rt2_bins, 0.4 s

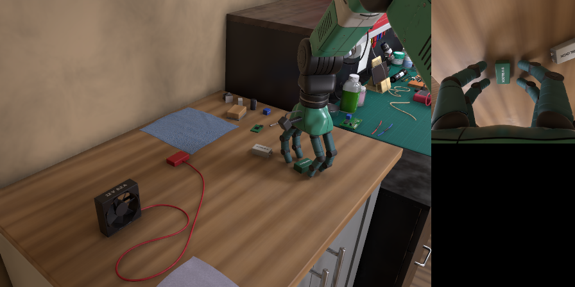R 488 -410 19, 0 -1 -100, 97 -26 0, 52, tips 18 -35 146, 18 33 146, -18 33 146, -18 -34 146. Camera 167 296 499, 56 -66 -50, -76 -65 1

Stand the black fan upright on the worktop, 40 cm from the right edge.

0 128 128 133 128 128 128 126 128 128 128 128 128 128 128 128 128 128 128 128
